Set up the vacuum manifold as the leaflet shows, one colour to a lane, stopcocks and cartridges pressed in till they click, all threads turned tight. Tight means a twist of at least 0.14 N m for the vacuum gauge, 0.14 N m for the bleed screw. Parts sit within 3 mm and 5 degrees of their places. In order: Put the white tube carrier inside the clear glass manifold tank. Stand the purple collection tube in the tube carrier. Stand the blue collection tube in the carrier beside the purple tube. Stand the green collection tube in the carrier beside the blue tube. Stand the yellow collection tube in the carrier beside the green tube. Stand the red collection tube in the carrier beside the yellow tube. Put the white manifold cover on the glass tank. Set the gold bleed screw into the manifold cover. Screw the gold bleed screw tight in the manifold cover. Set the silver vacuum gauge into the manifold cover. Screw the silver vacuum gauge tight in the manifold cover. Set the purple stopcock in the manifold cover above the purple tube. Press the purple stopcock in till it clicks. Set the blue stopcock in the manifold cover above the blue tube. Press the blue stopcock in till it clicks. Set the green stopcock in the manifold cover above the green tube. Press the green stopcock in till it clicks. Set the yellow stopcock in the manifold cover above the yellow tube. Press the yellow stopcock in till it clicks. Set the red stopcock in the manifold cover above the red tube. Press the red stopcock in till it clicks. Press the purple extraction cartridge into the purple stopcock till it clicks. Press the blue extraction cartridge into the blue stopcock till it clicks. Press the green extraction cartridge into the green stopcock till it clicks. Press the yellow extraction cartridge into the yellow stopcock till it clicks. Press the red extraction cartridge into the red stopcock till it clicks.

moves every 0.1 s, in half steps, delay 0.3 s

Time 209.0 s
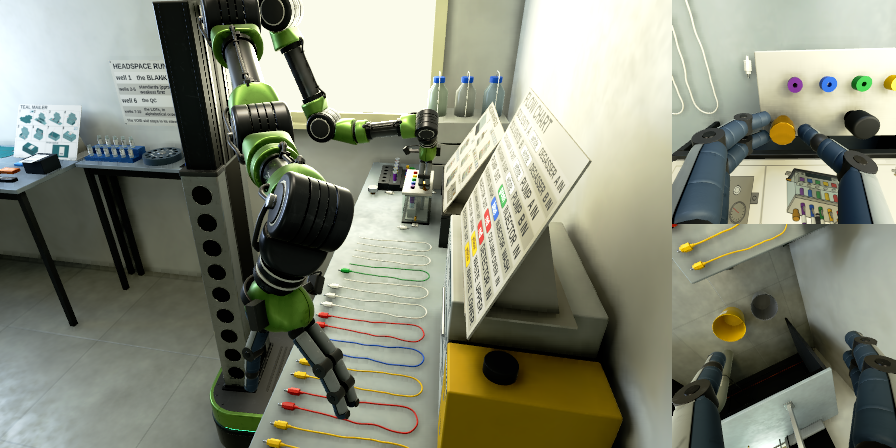C527 R487605346514595471586474456126t500425646i512574647m488574647e467549437 L574647608500600499512501599030t500524645i512477647m488477647e490593616

L497498503500496500500
hold
hold
L501502502t500496500i500504500m500504500
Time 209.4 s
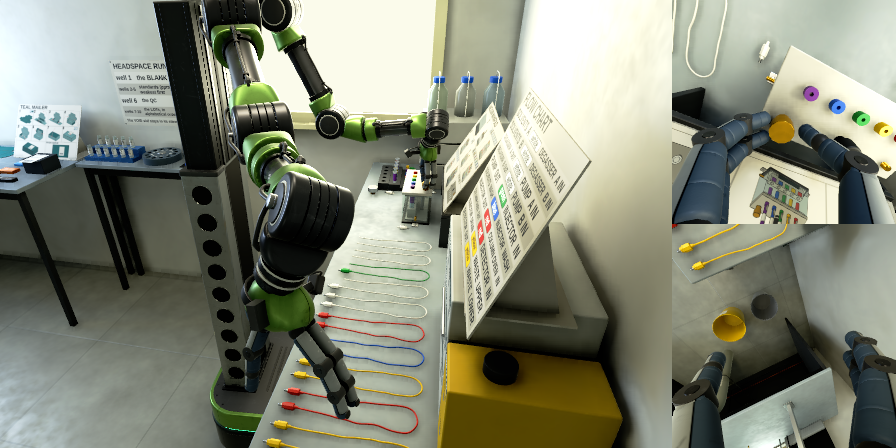C527 R487605346514595471586474456126t500425646i512574647m488574647e467549437 L574646608500600500486500599031t500525645i512477647m488477647e493592616

Lt500495500i500505500m500505500
L500502500i500505500m500505500
Lt500495500i500502500m500505500
Lt500495500i500499500m500505500
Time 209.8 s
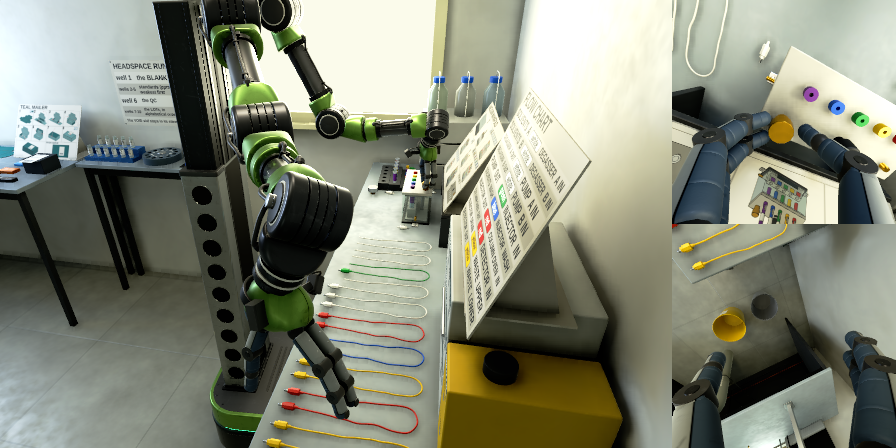C527 R487605346514595471586474456126t500425646i512574647m488574647e467549437 L574647609500600500485500599026t500522645i512479647m488479647e494592616

L497500503500508500500t500497499i500503499m500502499
L497500503500548500500t500490496i500509497m500507497
L499502503500592500500t500487494i500513496m500511496
L499500503500630500500i500512496
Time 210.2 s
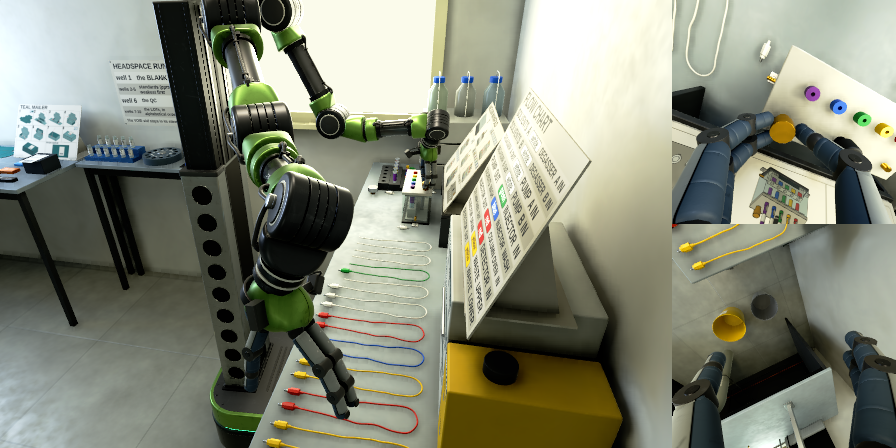C527 R487605346514595471586474456126t500425646i512574647m488574647e467549437 L574647608500600500486500599021t500519646i512480647m488482647e494592615

L498500501499646498500t500486494i500512496m500512496
L498498501499652498500t500485494i500513496m500512496
L499498503499654498500t500483493i500514495m500514495
L499498503501654497500m500513495
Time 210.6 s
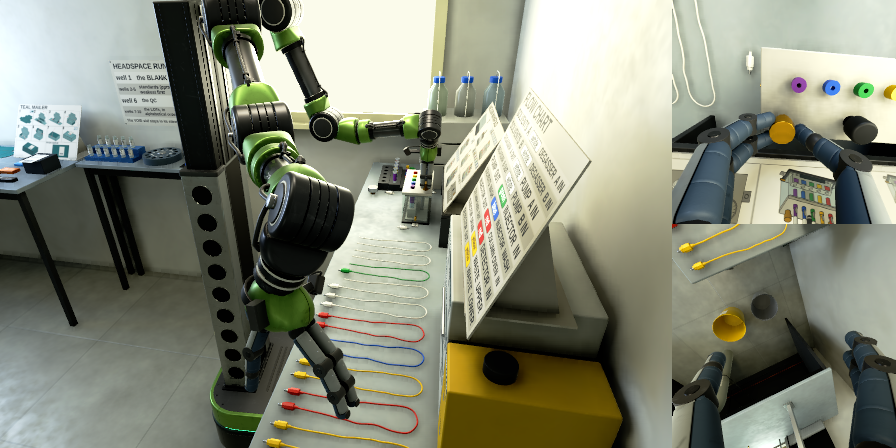C527 R487605346514595471586474456126t500425646i512574647m488574647e467549437 L575647608499600499542501591019t500518645i512482646m488483646e485595618

L499498503500646496500
L499498503500606496500
L499498503498562496500
hold
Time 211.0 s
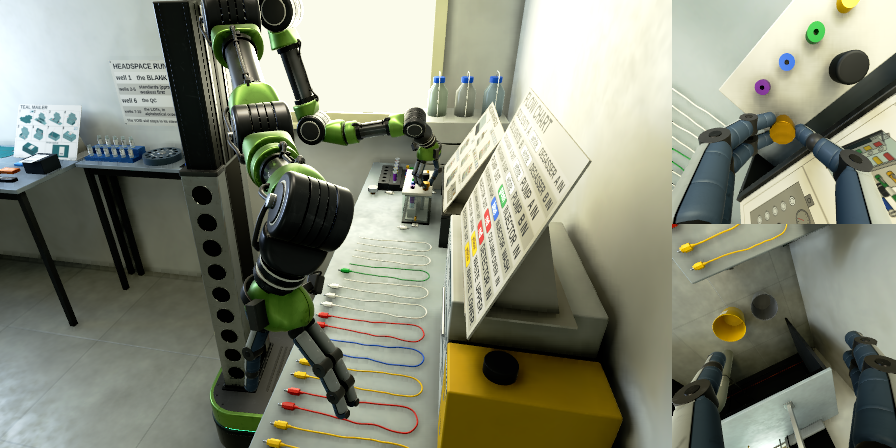C527 R487605346514595471586474456126t500425646i512574647m488574647e467549437 L575647608498600500596502529018t500518645i512483646m488483646e474598622

hold
hold
L499498503499500498500
hold
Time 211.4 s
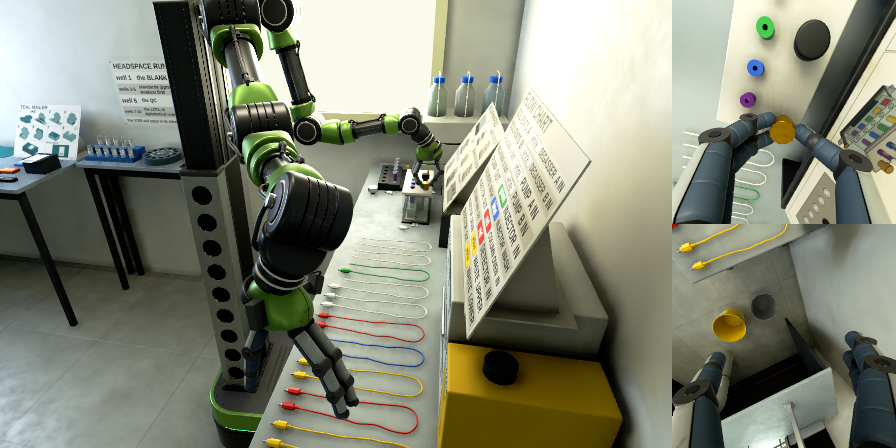C527 R487605346514595471586474456126t500425646i512574647m488574647e467549437 L575647608500600500600500503018t500518645i512483646m488483646e473599623

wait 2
Lt500491497i500507498m500507498
L497496503t500499500i500501500m500501500
Lt500502500i500499500m500498500
L497496503500492500500t500503500i500497500m500497500
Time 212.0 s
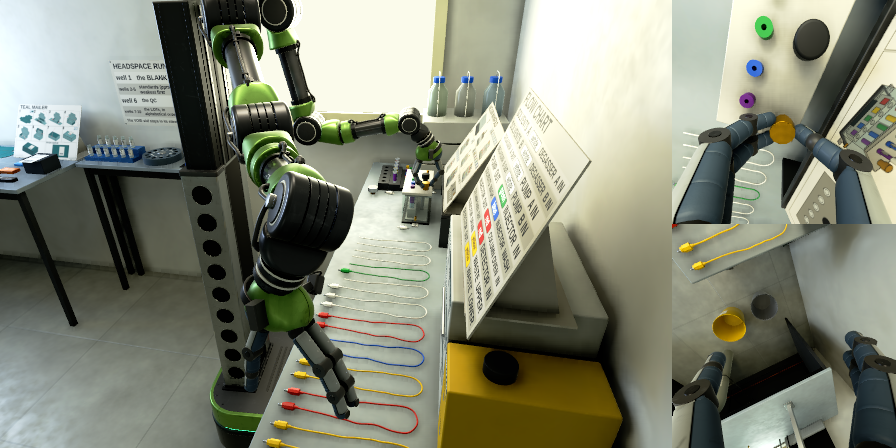C527 R487605346514595471586474456126t500425646i512574647m488574647e467549437 L575647608500600500600500503019t500519645i512482646m488483646e472599623

L497498503501452502500t500503500i500496500m500496500
L496498502501408502500
L499500503500370500500
L499498503501354497500
L502498504501346497500t500500499
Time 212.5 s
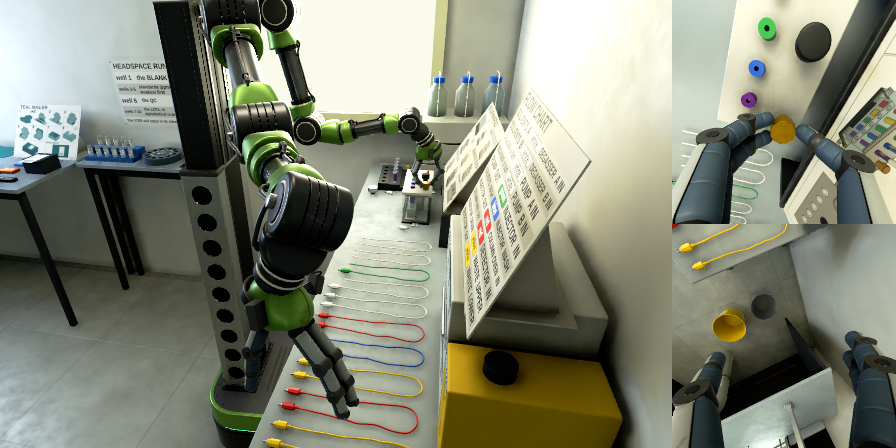C527 R487605346514595471586474456126t500425646i512574647m488574647e467549437 L575647608500600500600500509025t500522645i512480646m488480647e472599623

L499496503502346499500
L499496503502344499500m500499500
L497496503502352499500t500501501i500499500
L498496505503392501500t500501501
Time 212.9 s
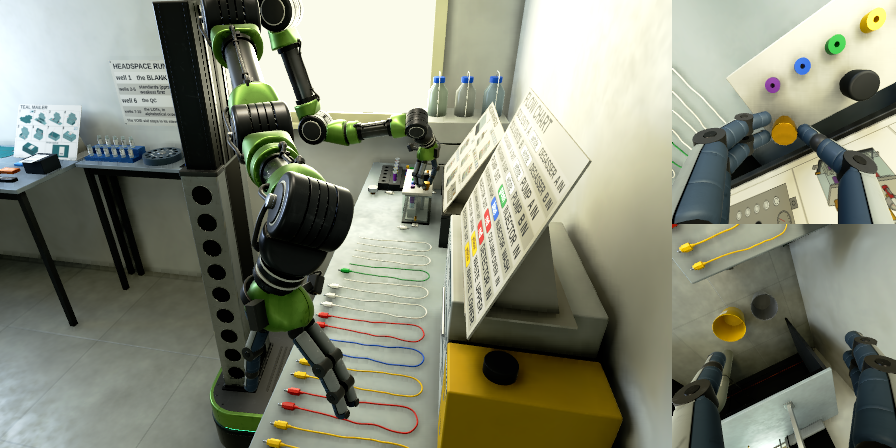C527 R487605346514595471586474456126t500425646i512574647m488574647e467549437 L574647608499600499560501580028t500523645i512478647m488478647e483596619

Lt500501501m500499500
L497498503501476502500
hold
hold
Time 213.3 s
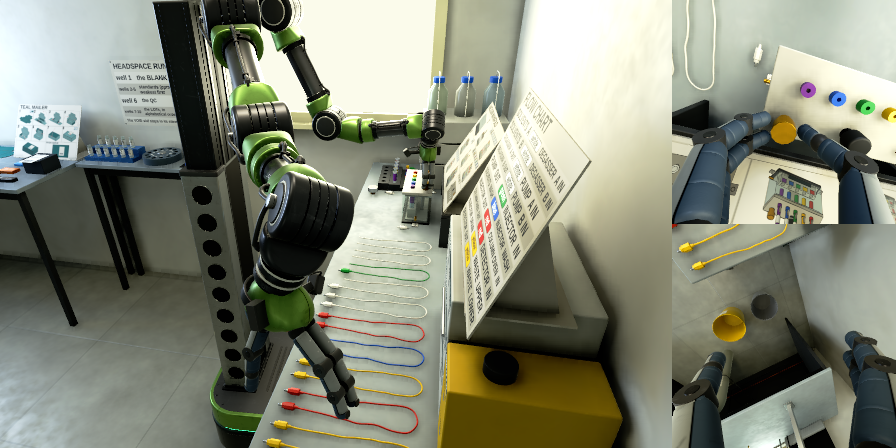C527 R487605346514595471586474456126t500425646i512574647m488574647e467549437 L574647608500600500491500600030t500524645i512477647m488477647e493592616

hold
hold
Lt500495500i500505500m500506500
L499502503
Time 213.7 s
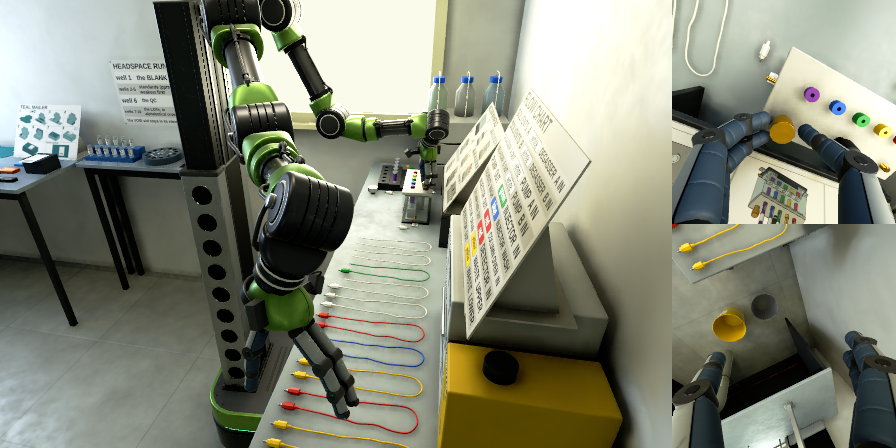C527 R487605346514595471586474456126t500425646i512574647m488574647e467549437 L574646609500600500485500599030t500524645i512477647m488477647e494592615

Lt500495500i500505500
Lt500495500i500505500m500506500
Lt500501500i500505500m500501500
L498500501500508500500t500496499i500503499m500504499
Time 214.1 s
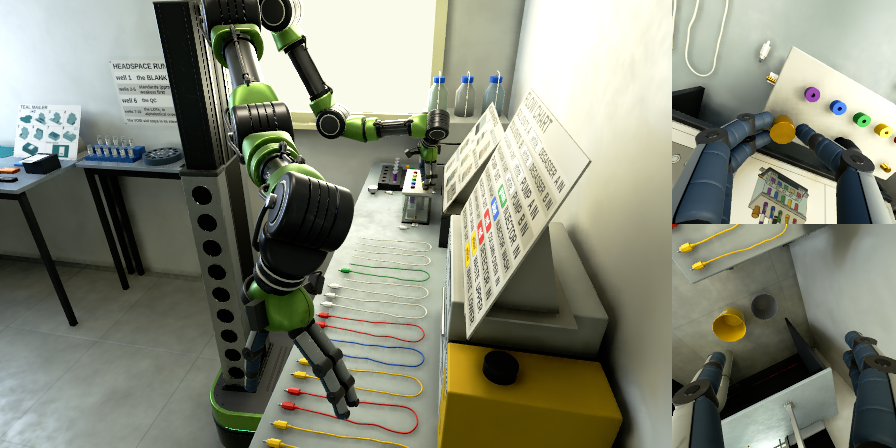C527 R487605346514595471586474456126t500425646i512574647m488574647e467549437 L574647608500600500485500599022t500520646i512481647m488481647e494591615

L498502501500548500500t500489496i500508497m500509497
L499502503499592498500t500481492i500512494m500514494
L499500503499630498500t500480491i500514494m500515494
L499500503499648498500m500515494
L498498501500654500500
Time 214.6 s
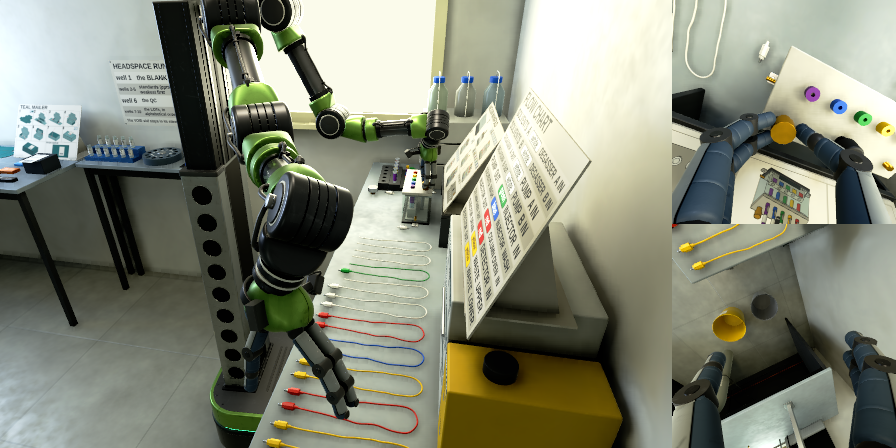C527 R487605346514595471586474456126t500425646i512574647m488574647e467549437 L574647608500600500496500600019t500520645i512483647m488483647e491593616

L498498501501656497500
L500498500501656497500
L500498500500648496500
L501498502500608496500
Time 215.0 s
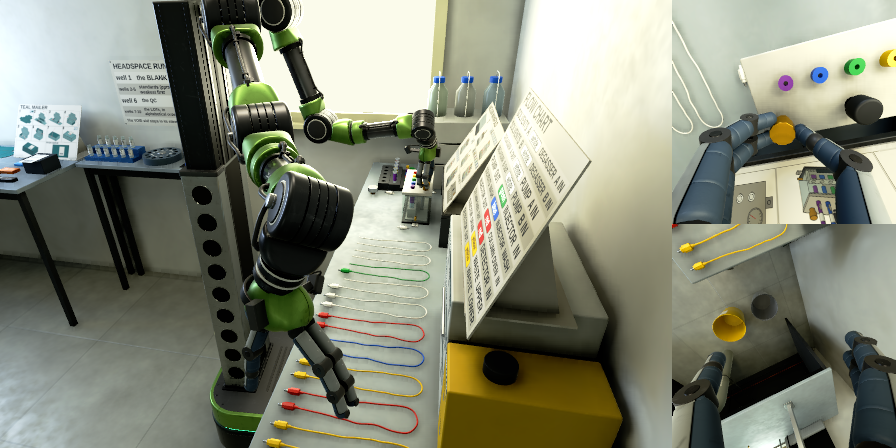C527 R487605346514595471586474456126t500425646i512574647m488574647e467549437 L574647608498600499568502573018t500518645i512484646m488483647e479597620

hold
hold
hold
hold
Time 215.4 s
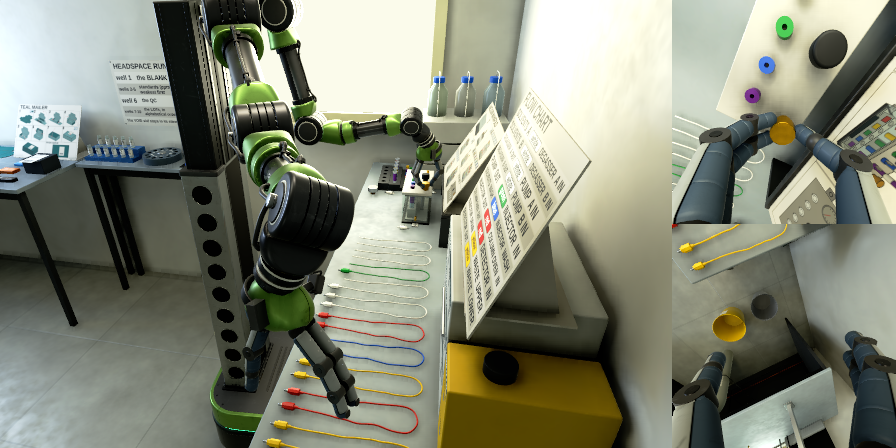C527 R487605346514595471586474456126t500425646i512574647m488574647e467549437 L575647608499600501600501509018t500518645i512484646m488483646e473599623

hold
L498496501t500490497i500507498m500508498
Lt500501500i500501500m500501500
L496496502t500502500i500499500m500499500
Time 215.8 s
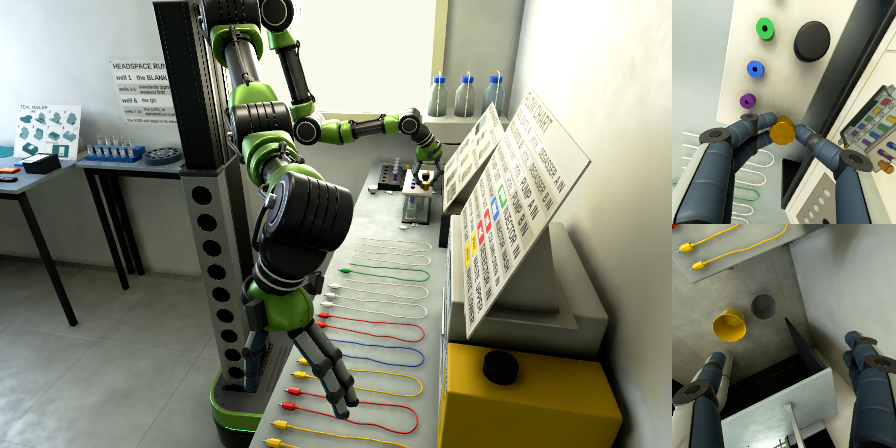C527 R487605346514595471586474456126t500425646i512574647m488574647e467549437 L575647608500600500600500503018t500518645i512484646m488483646e472599623

L497496503500494500500t500502500i500497500m500497500
L497498503498454501500t500503500i500496500m500496500
L497498503498408501500
L497500503500370500500
L499498503502352499500
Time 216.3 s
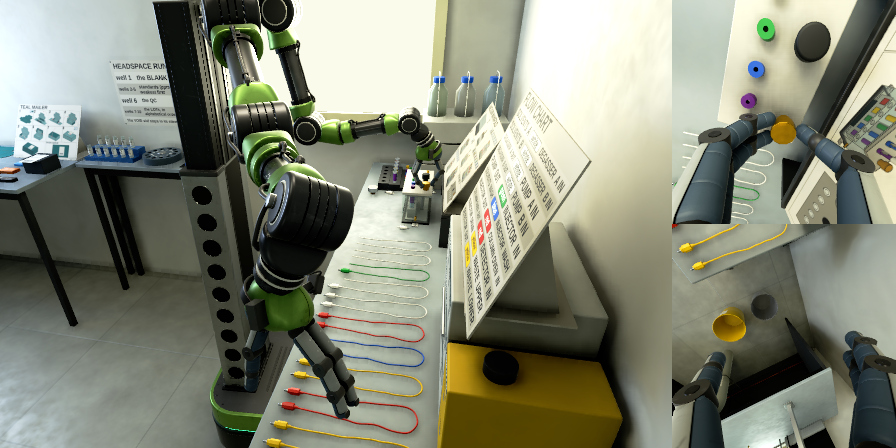C527 R487605346514595471586474456126t500425646i512574647m488574647e467549437 L575647608500600500600500504023t500521645i512482646m488481647e472599623

L502498504502346499500
L502496504502344499500t500499500i500499500m500499500
L499496503502344499500t500501500i500498500
L497496503502352499500
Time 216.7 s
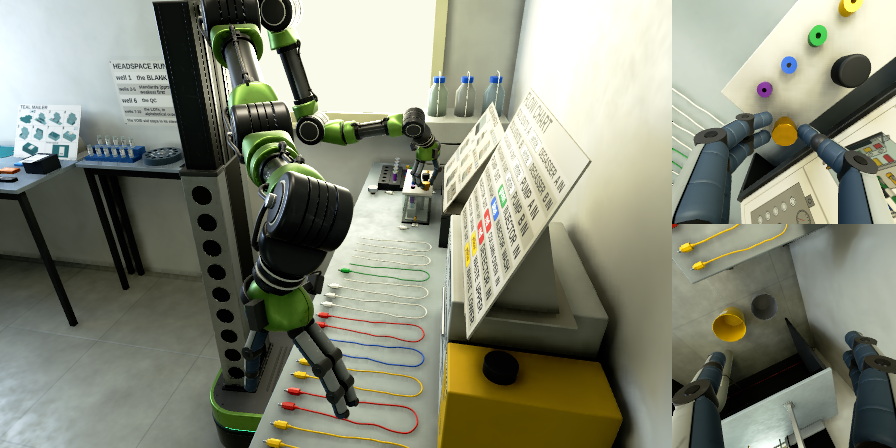C527 R487605346514595471586474456126t500425646i512574647m488574647e467549437 L574647608499600499582502557028t500524645i512479646m488478647e477598621

L497496503503392501500
L498496505503438501500
hold
L497498503
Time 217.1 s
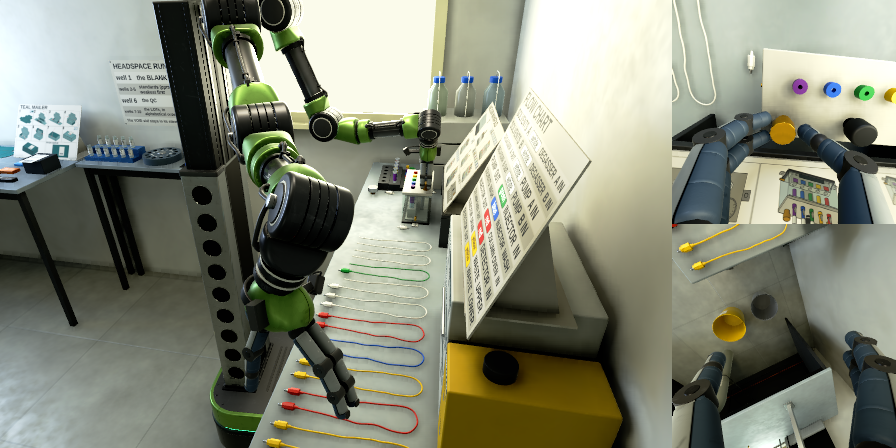C527 R487605346514595471586474456126t500425646i512574647m488574647e467549437 L574647608500600499502501600030t500524645i512477646m488477647e492592616

hold
hold
L498502501t500496500i500505500m500506499
L498504501
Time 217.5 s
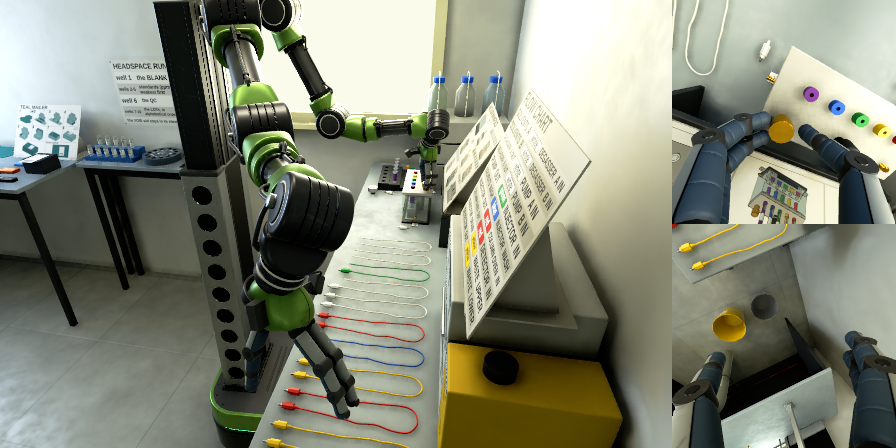C527 R487605346514595471586474456126t500425646i512574647m488574647e467549437 L574646609500600500484500599030t500525645i512477647m488477647e494592615

Lt500496500
Lt500496500i500505500m500500499
Lt500496500i500505500m500499500
L497500503500508500500t500501500i500501500m500501500
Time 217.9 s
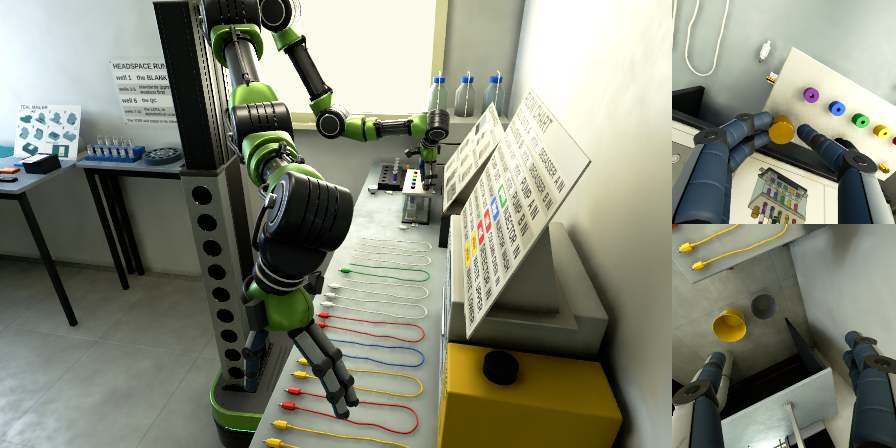C527 R487605346514595471586474456126t500425646i512574647m488574647e467549437 L574647608500600500484500599025t500522645i512480647m488480647e494591615

L497500503500548500500t500494498i500505498m500507499
L499500503500594500500t500489495i500509496m500512496
L499500503499630498500t500486495i500511496m500512496
L499498503499646498500t500488496i500509497m500510497
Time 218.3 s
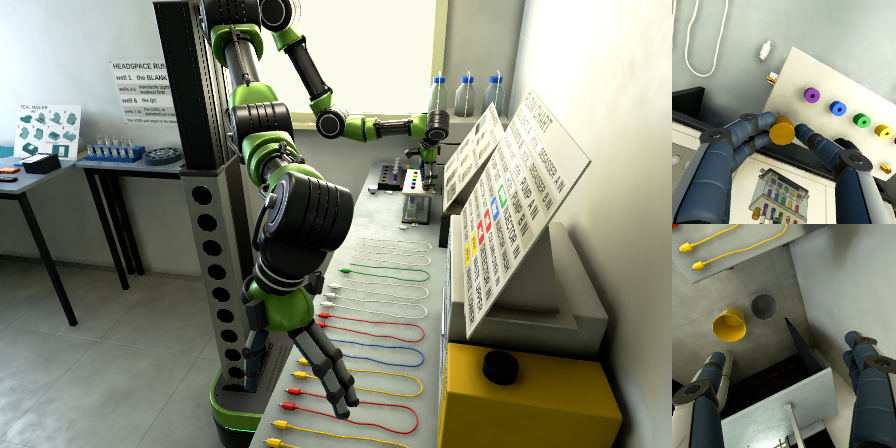C527 R487605346514595471586474456126t500425646i512574647m488574647e467549437 L574647608500600500490500599021t500520645i512482647m488480647e493592616

L498498501499652498500t500487495i500510496m500511496
L498498501499654498500t500485494i500511496m500513496
L500498500499656498500t500483493i500512495m500514495
L500498500500648496500
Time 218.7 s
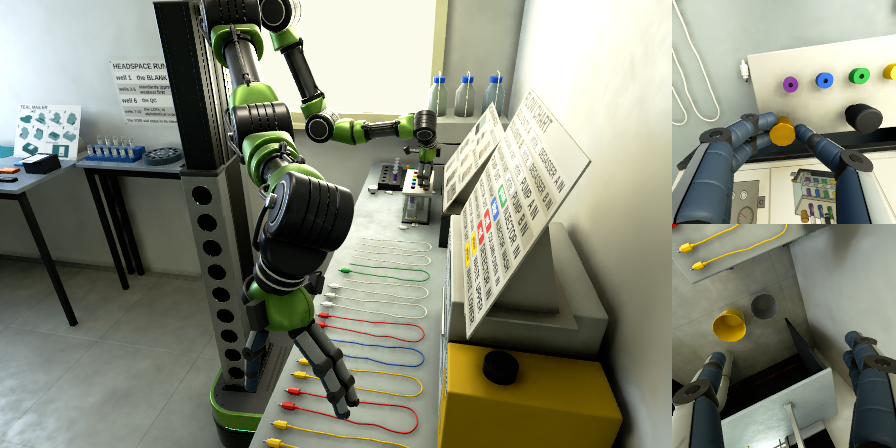C527 R487605346514595471586474456126t500425646i512574647m488574647e467549437 L574647608499600499560501580019t500519645i512484646m488482646e481597619

L500498500500608496500i500511496
hold
L498498501498524496500
Lt500485494i500510497m500512496
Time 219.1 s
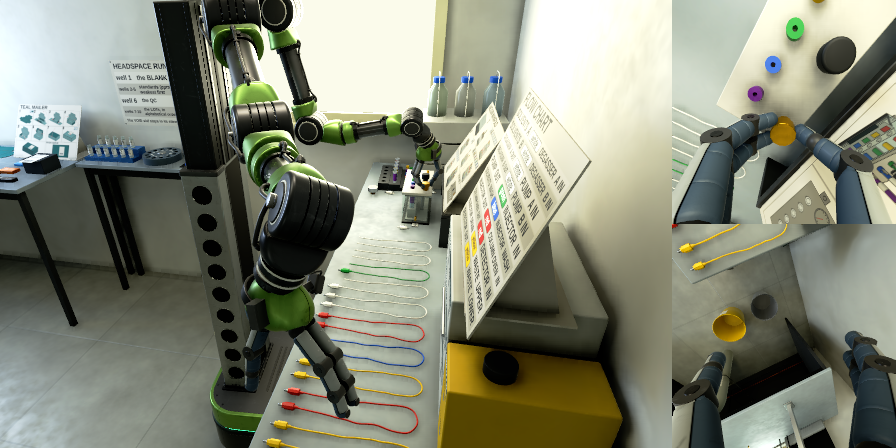C527 R487605346514595471586474456126t500425646i512574647m488574647e467549437 L575647608499600500599501514018t500519644i512485646m488483646e473599623

Lt500483493i500511496m500513495
Lt500488496i500507498m500509497
Li500508497m500510496
L498496501t500494498i500504499m500505499
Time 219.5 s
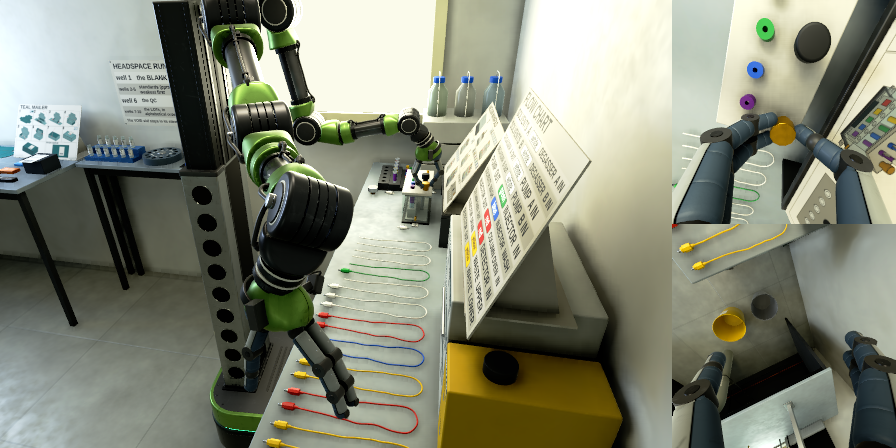C527 R487605346514595471586474456126t500425646i512574647m488574647e467549437 L575647608500600500600500503018t500519644i512484646m488482646e472599624

Lt500499500i500501500m500501500
Lt500501500i500499500m500499500
Lt500502500i500497500m500498500
L498498501500480500500t500503500i500497500m500497500
L496498502501442502500
L497498503501404502500i500498500
L498498505500382500500i500497500m500498500
L500498504499372498500i500497500
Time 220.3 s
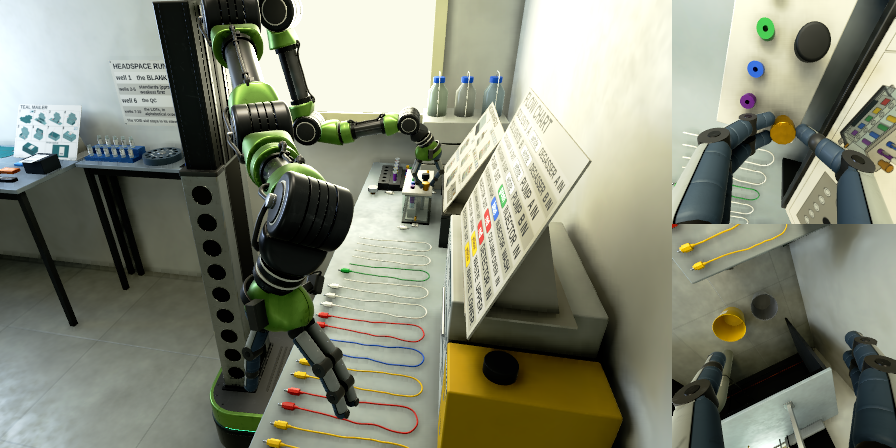C527 R487605346514595471586474456126t500425646i512574647m488574647e467549437 L574647608500600500600500508025t500522645i512481646m488479647e472599623

L500498504501370497500
L499498503502368499500t500501500
L499498503502368499500i500499500
L499496503502390499500i500499500
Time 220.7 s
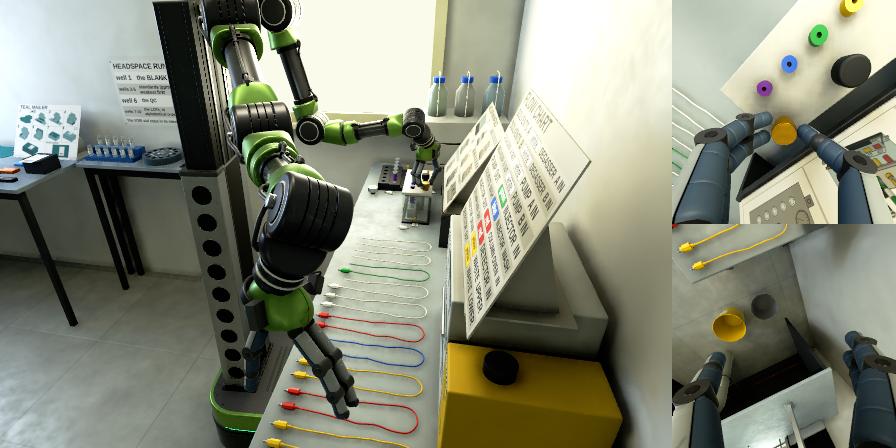C527 R487605346514595471586474456126t500425646i512574647m488574647e467549437 L574647608499600499577501564028t500523645i512478647m488477647e479597620

L497496503502430499500
L497498503m500499500
L497498503500488500500
hold
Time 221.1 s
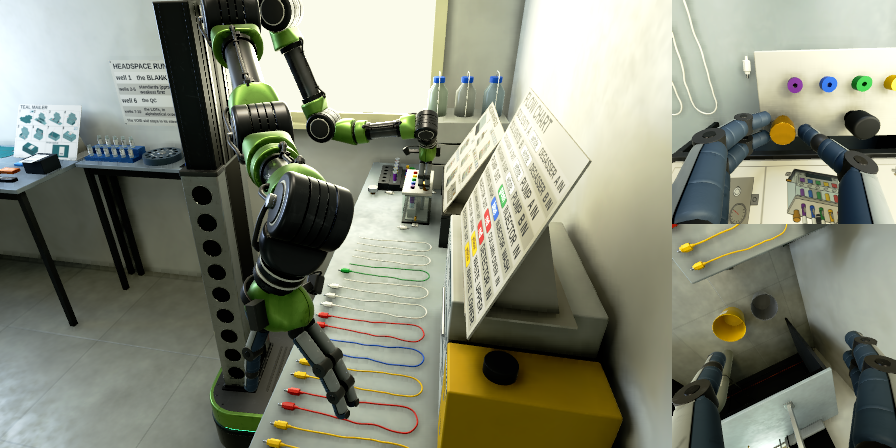C527 R487605346514595471586474456126t500425646i512574647m488574647e467549437 L574647608500600500520500598030t500524645i512477647m488477647e488594617

hold
hold
L501500502t500496500i500504500m500505500
L501502502i500505500
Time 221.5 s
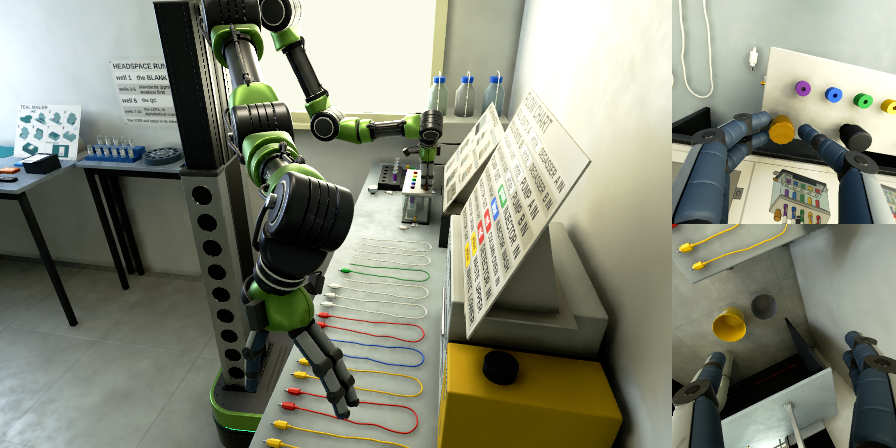C527 R487605346514595471586474456126t500425646i512574647m488574647e467549437 L574647608500600500511500599030t500524645i512477647m488476647e489594616

Lt500496500i500505500m500505500
Lt500496500i500505500m500505500
Lt500496500i500501500m500502500
L499500503500508500500t500498499i500503499m500503499
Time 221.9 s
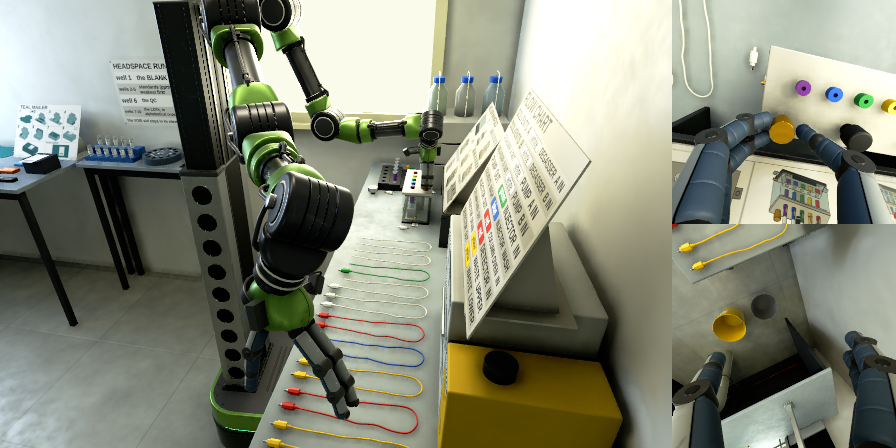C527 R487605346514595471586474456126t500425646i512574647m488574647e467549437 L574647608500600500511500599023t500520645i512481647m488480647e489594616

L499500503500540500500t500491496i500508497m500508497
L499500503498580501500t500484493i500514495m500514495
L499500503500610500500t500482492i500515494m500515494
L499498503500624500500
L498498501499628498500t500483493
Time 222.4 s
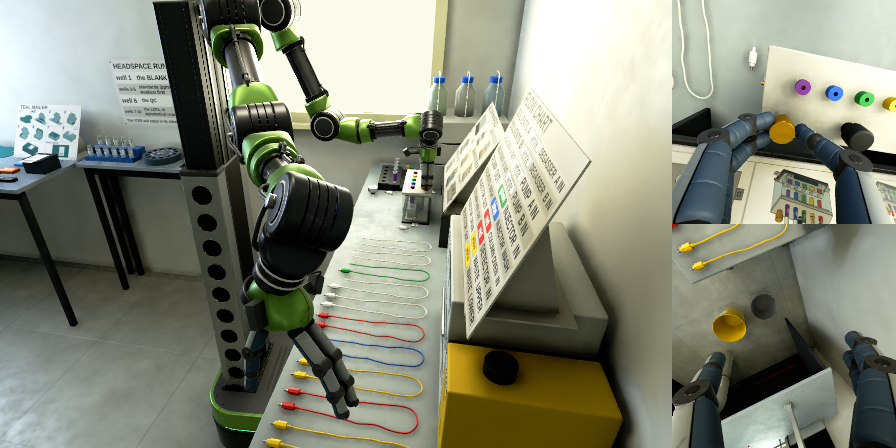C527 R487605346514595471586474456126t500425646i512574647m488574647e467549437 L574647608500600500521500598020t500519645i512482646m488482646e487595617

L498498501499630498500i500514495
L498498501499630498500
L498498501501624497500
L499498503500590496500
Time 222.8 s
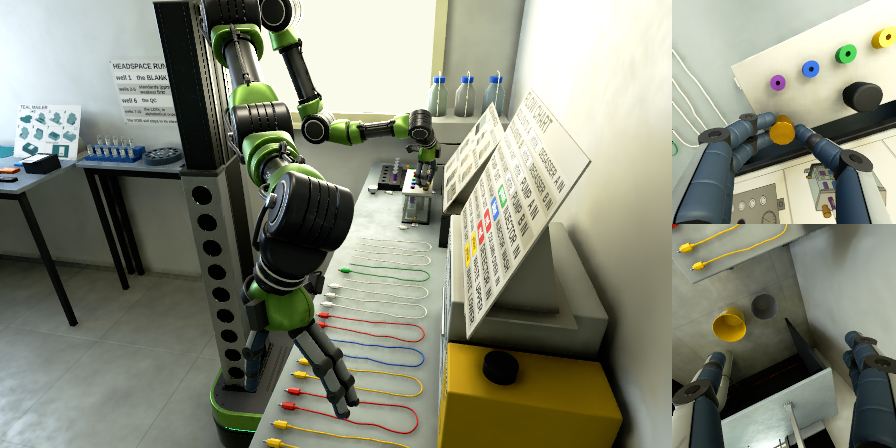C527 R487605346514595471586474456126t500425646i512574647m488574647e467549437 L575647608499600499577501564018t500518644i512483646m488483646e477598621

L499498503498552496500
hold
hold
hold
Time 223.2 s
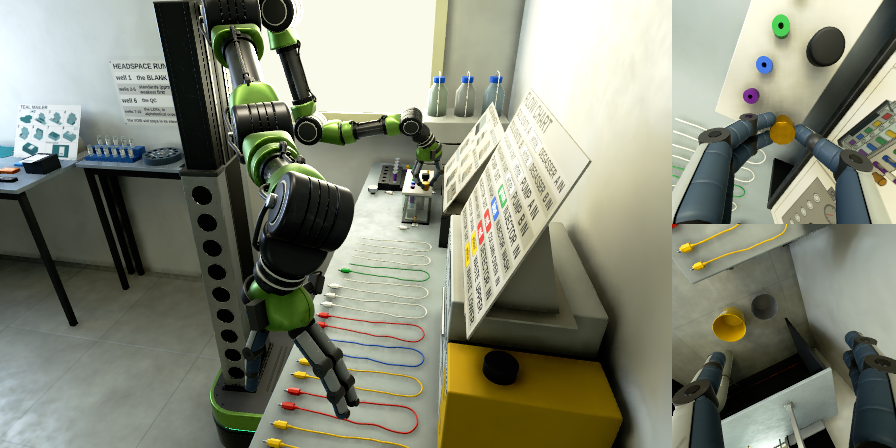C527 R487605346514595471586474456126t500425646i512574647m488574647e467549437 L575647608499600501600500508018t500518644i512483646m488483646e472599623

hold
L496496502t500491497i500507498m500507498
Lt500501500i500501500m500501500
Lt500502500i500499500m500499500
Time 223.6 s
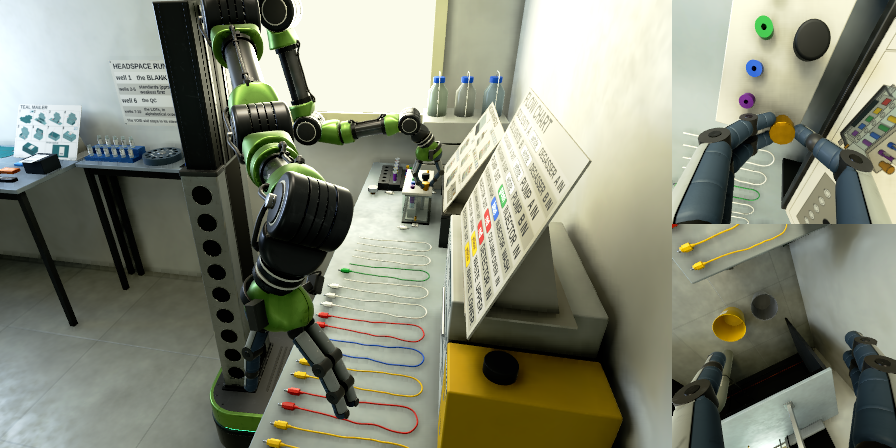C527 R487605346514595471586474456126t500425646i512574647m488574647e467549437 L575647608500600500600500503019t500518644i512483646m488483646e472599623

L499496503500494500500t500502500i500497500m500497500
L499498503500460500500t500502500i500497500m500497500
L497498503501422502500i500497500m500497500
L497500503500390500500
L499498503502376499500
L500498504502370499500
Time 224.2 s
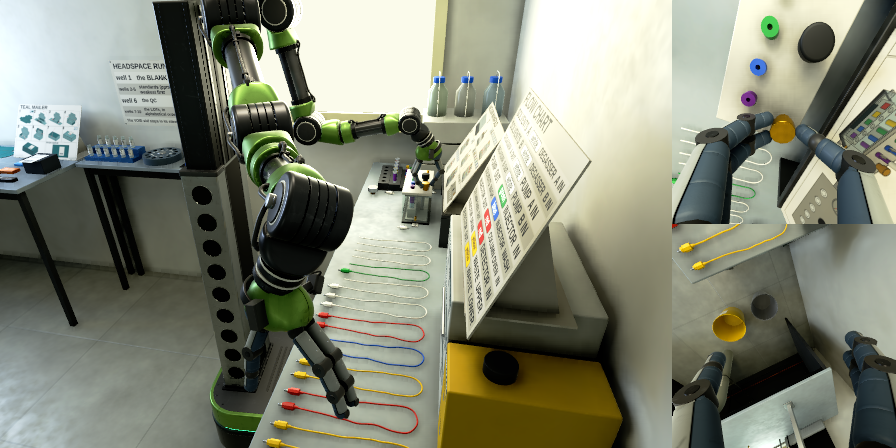C527 R487605346514595471586474456126t500425646i512574647m488574647e467549437 L575647608499600500598501519025t500522645i512479646m488479647e473599623

L499496503502370499500
L500496504502370499500
L499496503502376499500i500499500m500499500
L500498504502408499500t500501500
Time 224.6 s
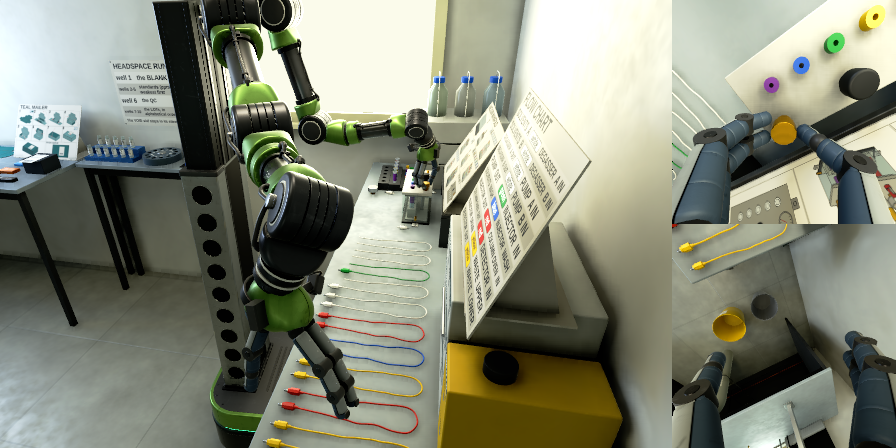C527 R487605346514595471586474456126t500425646i512574647m488574647e467549437 L574647608499600499564501577027t500522645i512478646m488478647e480597619

Lt500502501
L497498503i500499500m500499500
hold
hold
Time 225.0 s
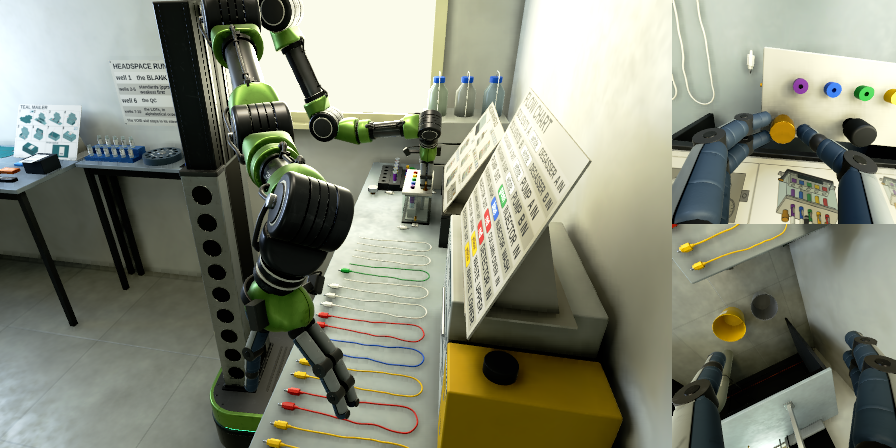C527 R487605346514595471586474456126t500425646i512574647m488574647e467549437 L575647608500600500513500599028t500523645i512478647m488478647e489594616

hold
L498500501t500494500i500505500m500505500
hold
Lt500494500i500505500m500505500
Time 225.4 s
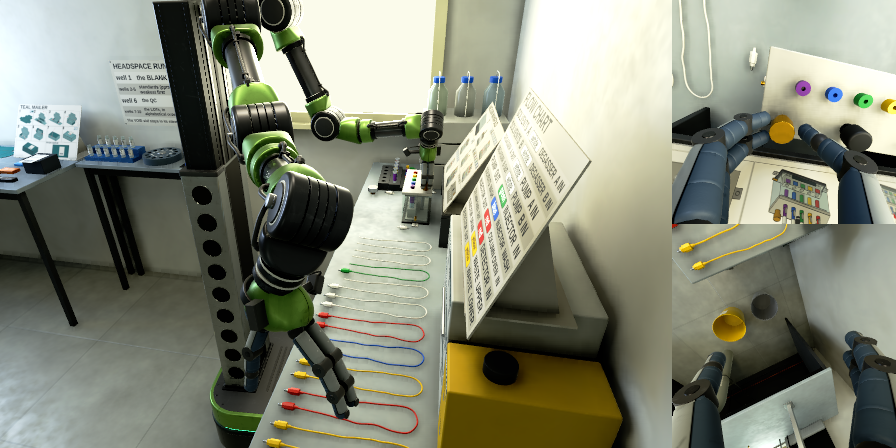C527 R487605346514595471586474456126t500425646i512574647m488574647e467549437 L574647609500600500511500599030t500524646i512477647m488477647e489593616

L499500503i500505500m500505500
Lt500500499i500505500m500501500
L499500503500506500500t500494498i500503499m500504499
L499500503500540500500t500487495i500508497m500509497
L499500503500578500500t500481493i500512495m500513495
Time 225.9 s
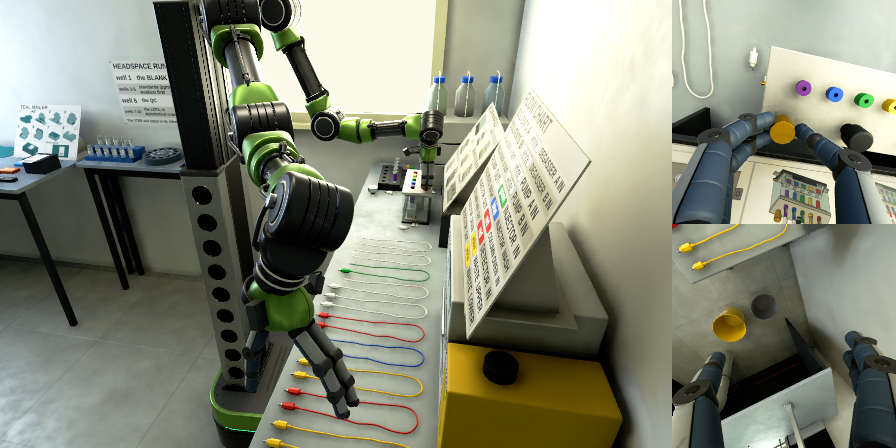C527 R487605346514595471586474456126t500425646i512574647m488574647e467549437 L574647608500600500511500599021t500520646i512482647m488481647e489593616

L498500501500610500500t500485494i500510496m500511496
L498500501499624498500t500485494i500511496m500512496
L498500501499628498500t500484493i500512495m500513495
L498500501499630498500t500482492i500513495m500515494
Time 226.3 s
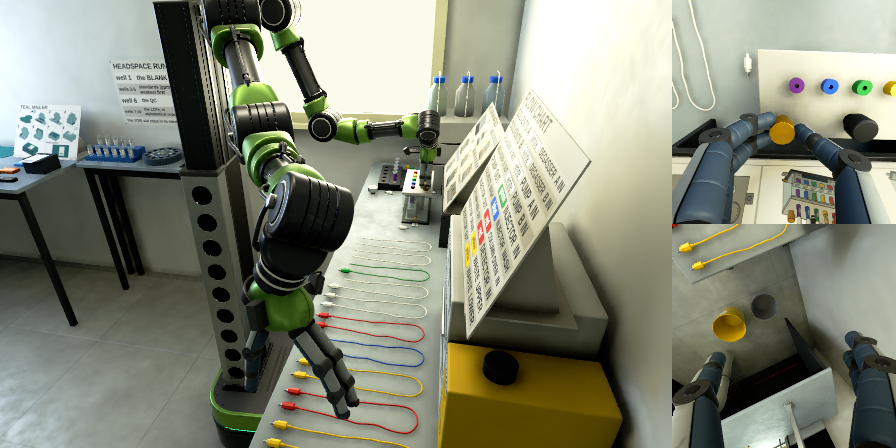C527 R487605346514595471586474456126t500425646i512574647m488574647e467549437 L575647608499600500542500591018t500518645i512483646m488482647e484595618

L498500501499630498500t500481492i500514495
L498500501499624498500
L498498501498590496500
L498498501498552496500
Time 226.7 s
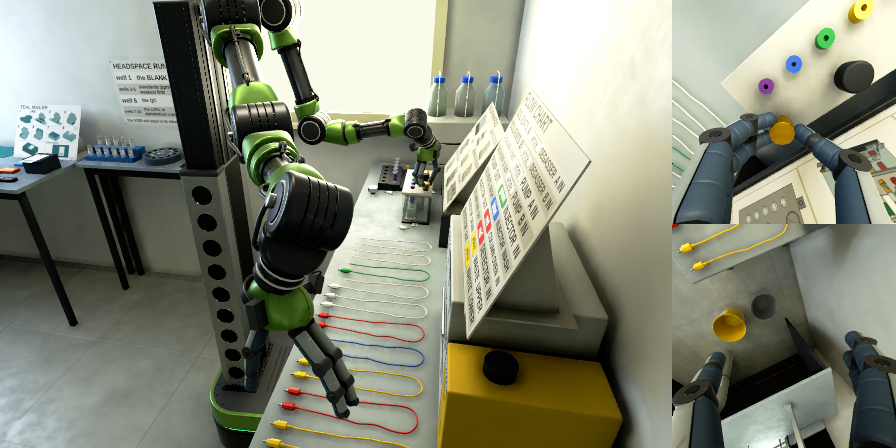C527 R487605346514595471586474456126t500425646i512574647m488574647e467549437 L575647608499600500587501550018t500518645i512483646m488482646e477598621

hold
hold
hold
hold
